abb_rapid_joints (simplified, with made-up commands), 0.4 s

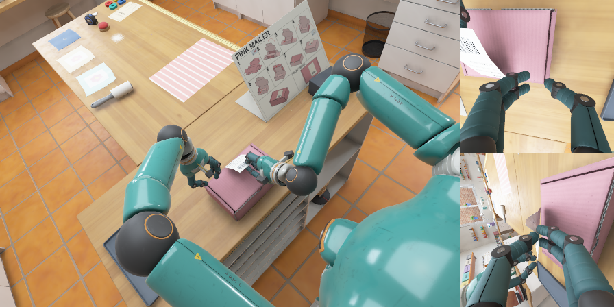R joints 110 40 -89 128 39 -97 -65, 485 -16 994, 82 1 -57, -57 -1 -82, 0, tips 0 -5 145, 12 6 147, -12 7 146. L joints 131 44 -124 76 -39 64 126, 553 102 977, -7 -14 -99, -1 99 -14, 22, tips 0 20 146, 12 -19 147, -12 -19 147. Torso joints 452. Base. Camera 126 224 1697, 51 -26 -82, -66 -73 -18
T_ROB_R: MoveAbsJ [109.6,39.6,-88.9,128.3,38.5,-97.2,-65.3], v10, fine, tool0;
T_ROB_R: g_MoveTo 0.0;
T_ROB_R: Set_thumb [0.0,-5.2,145.4];
T_ROB_R: Set_index [11.5,6.4,146.8];
T_ROB_R: Set_middle [-11.5,6.8,146.2];
T_ROB_L: MoveAbsJ [131.2,43.8,-123.7,76.1,-39.0,63.7,125.9], v10, fine, tool0;
T_ROB_L: g_MoveTo 22.1;
T_ROB_L: Set_thumb [0.0,20.1,145.5];
T_ROB_L: Set_index [11.5,-19.2,146.5];
T_ROB_L: Set_middle [-11.5,-18.8,146.9];
Set_torso [451.6];
Set_base [0.0,0.0,0.0];

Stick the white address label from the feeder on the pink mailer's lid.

T_ROB_R: MoveAbsJ [107.6,38.0,-90.3,129.4,37.4,-98.3,-63.2], v80, fine, tool0;
T_ROB_R: g_MoveTo 0.2;
T_ROB_R: Set_thumb [0.0,4.4,140.8];
T_ROB_R: Set_index [11.5,-2.5,143.0];
T_ROB_R: Set_middle [-11.5,1.5,143.8];
T_ROB_L: MoveAbsJ [132.5,37.8,-123.7,75.1,-39.4,62.9,131.2], v100, fine, tool0;
T_ROB_L: g_MoveTo 22.4;
T_ROB_L: Set_thumb [0.0,20.4,145.6];
T_ROB_L: Set_index [11.5,-19.9,146.7];
T_ROB_L: Set_middle [-11.5,-19.3,147.3];
Set_base [0.0,-0.1,0.0];
